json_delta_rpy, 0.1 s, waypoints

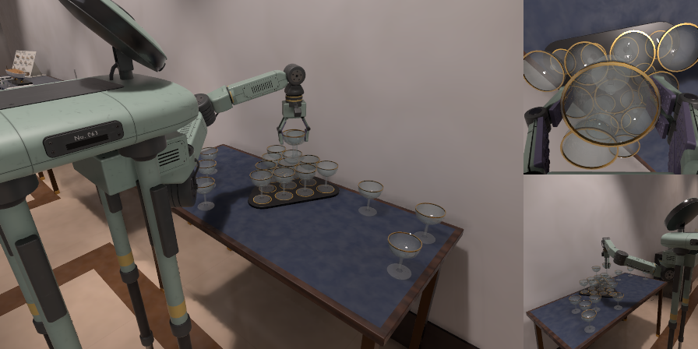R 794 45 250, 0 0 -100, -76 65 0, 87. Base. Camera -186 -748 714, 64 63 -44, 69 -72 -3

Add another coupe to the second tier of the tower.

{"arm": {"position": {"x": 0.3, "y": 4.2, "z": -2.9}, "rotation": {"roll": 0.1, "pitch": -0.1, "yaw": -0.3}, "grip": 0.66}, "base": {"forward": -0.1, "left": 0.1, "turn_left": 0.0}}
